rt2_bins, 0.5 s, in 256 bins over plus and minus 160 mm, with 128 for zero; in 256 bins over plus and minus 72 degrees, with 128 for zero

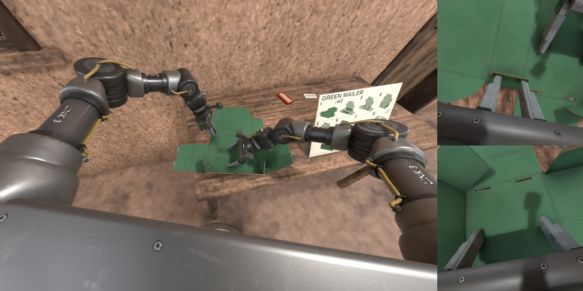R 500 7 18, -7 68 -73, 99 11 0, 95. L 601 107 76, 3 -33 -94, -100 -10 0, 30. Base. Head 8 55. Camera 119 9 649, 57 8 -82, 14 -99 0

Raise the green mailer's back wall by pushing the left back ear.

0 128 128 128 128 128 128 34 127 142 146 149 138 127 93 128 128 128 128 128
